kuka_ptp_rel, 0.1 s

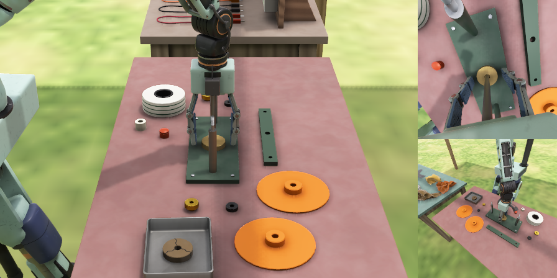R joints -14 49 21 100 -28 36 -42, 468 253 38, 1 0 -100, 100 6 1, 77. Torso joints 395. Base. Camera 570 -1074 805, -7 86 -50, 100 8 -1

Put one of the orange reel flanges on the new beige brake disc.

PTP_REL {A1 0.17, A2 -0.44, A3 0.22, A4 0.12, A5 0.16, A6 0.34, A7 -0.12}
